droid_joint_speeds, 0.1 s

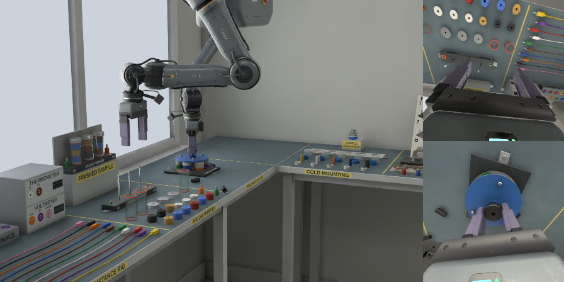R joints 50 43 -112 94 -39 -31 -73, 286 -241 91, 1 0 -100, 42 -91 0, 39. L joints -34 -8 16 130 29 -95 -46, 200 350 247, 0 0 -100, 0 100 0, 94. Torso joints 708. Base. Camera -930 2206 662, 41 -89 -19, -91 -42 -1

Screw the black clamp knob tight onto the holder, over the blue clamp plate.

[-0.33, 0.08, 0.48, -0.04, -0.15, -0.12, 1.86, 0.69, 0.00, -0.01, 0.00, -0.01, 0.00, 0.01, -0.01, 0.00, 0.003, 0.000, 0.000, 0.00]
